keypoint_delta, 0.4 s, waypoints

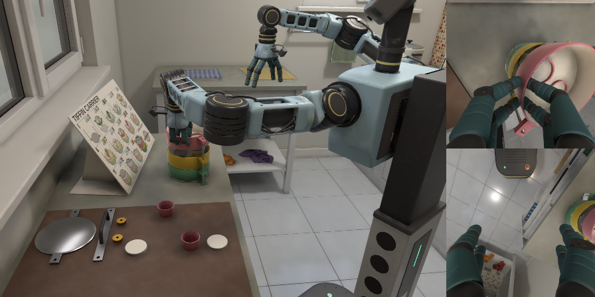R 158 335 1256, 0 100 0, -79 0 -61, 112, tips 19 -66 131, 19 66 131, -19 66 131, -19 -66 131. L -119 479 1028, 5 95 30, 13 -30 94, 0, tips 19 8 130, 19 -5 130, -19 -6 130, -19 6 131. Base. Camera 636, 1 44 90, 100 -2 0

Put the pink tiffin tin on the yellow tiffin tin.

R500500500500500500500500500 L501502500500500500500500500t500476484i499534475m499532477r499462468 B500500500
